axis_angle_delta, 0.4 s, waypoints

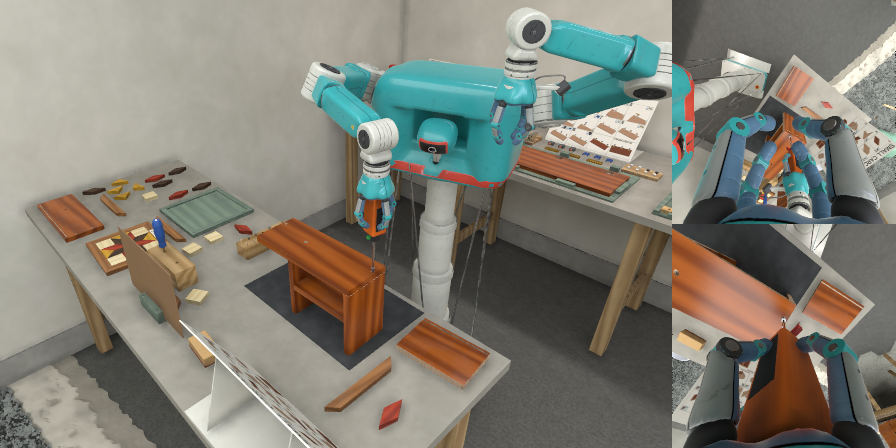R 507 -3 374, 0 0 -100, 49 87 0, 35, tips 0 -25 122, 27 0 122, 0 23 122, -22 0 122. L 382 242 587, 1 0 -100, 44 90 0, 29, tips 0 21 123, 22 0 123, 0 -21 123, -22 0 123. Base. Camera 1391 413 967, -73 -43 -52, -50 87 -2

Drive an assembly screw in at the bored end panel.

right position: 0.0 -0.1 -0.9; rotation: -0.09 0.25 -0.96 1.6; gripper: 2.0; thumb: -0.1 3.3 -2.2; index: -4.3 -0.1 -3.5; middle: -0.4 -4.4 -4.0; ring: 4.3 -0.1 -3.5
left position: 0.1 0.0 0.0; gripper: 2.9; thumb: 0.0 0.0 0.0; index: 0.0 0.0 0.0; middle: 0.0 0.0 0.0; ring: 0.0 0.0 0.0
base: 0.0 0.0 0.0
